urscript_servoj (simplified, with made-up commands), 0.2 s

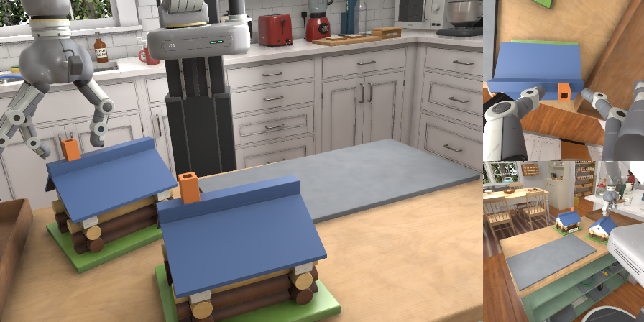R joints -21 54 -52 92 31 65 -11, 648 -161 201, 4 -5 -100, 59 -80 6, 69, tips 0 -47 176, 30 123 158, 0 45 178, -30 121 160. Torso joints 867. Base. Camera 1346 147 410, -93 -1 -36, 2 100 -7
servoj([-0.3625, 0.9449, -0.9119, 1.6125, 0.5334, 1.1291, -0.1844])
rq_move(140)
set_thumb([0.000, -0.047, 0.176])
set_index([0.030, 0.123, 0.158])
set_middle([0.000, 0.045, 0.178])
set_ring([-0.030, 0.121, 0.160])
set_torso([0.867])
set_base([0.000, 0.000, 0.0000])

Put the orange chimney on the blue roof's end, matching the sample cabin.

servoj([-0.3653, 0.9367, -0.9167, 1.6120, 0.5234, 1.1375, -0.1831])
rq_move(138)
set_thumb([0.000, -0.048, 0.176])
set_index([0.030, 0.124, 0.157])
set_ring([-0.030, 0.126, 0.156])
set_base([0.000, 0.000, 0.0005])
